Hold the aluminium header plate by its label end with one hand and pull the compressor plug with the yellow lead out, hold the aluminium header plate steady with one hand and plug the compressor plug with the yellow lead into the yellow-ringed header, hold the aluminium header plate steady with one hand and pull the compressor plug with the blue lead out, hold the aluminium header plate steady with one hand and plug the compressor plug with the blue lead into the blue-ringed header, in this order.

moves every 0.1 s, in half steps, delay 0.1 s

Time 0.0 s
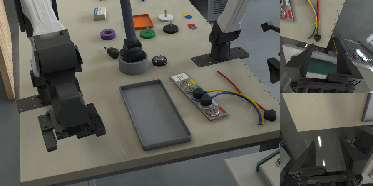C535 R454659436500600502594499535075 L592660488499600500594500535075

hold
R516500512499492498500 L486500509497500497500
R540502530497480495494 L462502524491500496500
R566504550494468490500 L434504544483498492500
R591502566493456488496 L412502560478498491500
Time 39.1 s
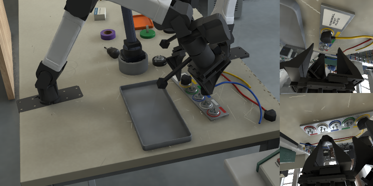C535 R545670500552584517462504592029 L530673519519582447591506542075

R485502529495532511500 L466510593531500509500
R488528526499518514500 L474524586531500507500
R491540521499508512500 L483538554
R492546517 L498552518512498503500
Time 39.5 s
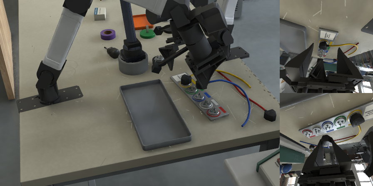C535 R542669505548587505481505598029 L524674534514592462591504542075

R493542513 L508556502
R494534509 L506548499
R497526505 L504534501
L502526500
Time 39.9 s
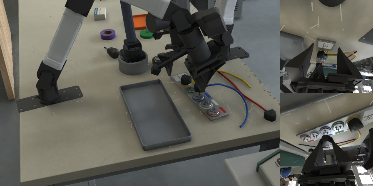C535 R541673507547588505481505598029 L524681535513593465590503543075

L502520500
L501516502502502499460
L501512502502502499460
L501510502502500500460
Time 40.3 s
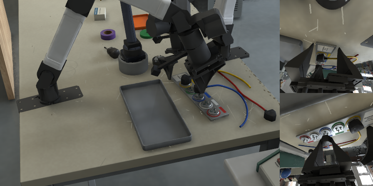C535 R541674507547588505481505598029 L524684535513593465590503542068

L503510503502500499490
L503510503502500499490
L503510503502500499490
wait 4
R500516502 L506514508505500497500
R500518500 L510518511
R500520500 L513522513507500496500
R500520502 L517526516510500494500
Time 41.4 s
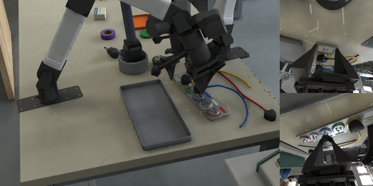C535 R541674506546588505481504598029 L524684535513593465590504542060

R500520502
R498520501
R498520501
R498522501
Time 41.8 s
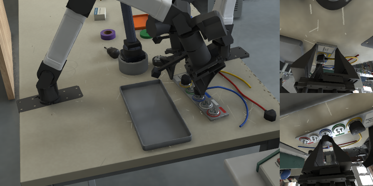C535 R542676507546588505481505598029 L524684535513593465590504542060

R493526503501500506500
R483532502502500511500
R481536502501500513500
R481538504
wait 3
R494502501501500504500
R504472499500500498500
R506466501499500496500
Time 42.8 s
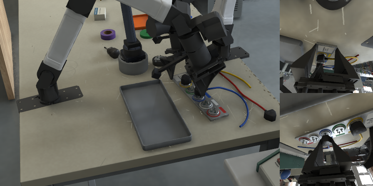C535 R541676506546588505481504598029 L524684535513593465591504542060

R509470504
R504490501500500498500
R498508501501500502500
R499510504
R499512504
R500514500
R499516504
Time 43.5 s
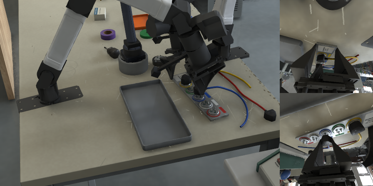C535 R541675506546589505481504598029 L524684535513593465591504542060

R497518503
R496520501
R497520503
R498522501
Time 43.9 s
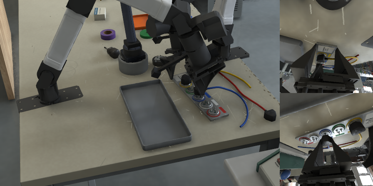C535 R541676507546589505481504598029 L524684535513593465591504542060

R491526502501500504500
R481534502502500509500
R479538503502500511500
R478538505
R479538501501500513500
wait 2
R494504501501500504500
R504474499499500496500
R508466502
